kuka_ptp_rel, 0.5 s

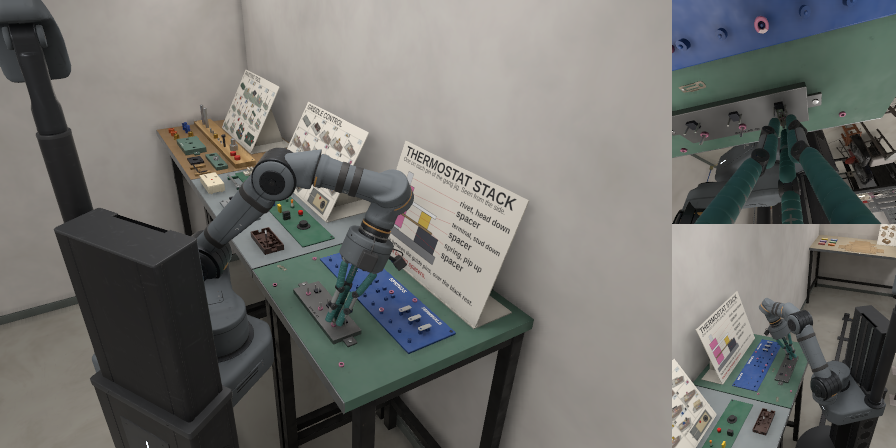R joints -48 116 34 72 -55 118 76, 209 -206 37, -38 24 -89, -9 -97 -23, 12. Torso joints 585. Base. Camera -506 -617 713, 76 43 -48, 49 -87 -1

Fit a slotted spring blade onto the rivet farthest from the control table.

PTP_REL {A1 -5.98, A2 8.88, A3 -6.01, A4 7.36, A5 11.92, A6 -14.27, A7 5.10}
GRIP(0.0)
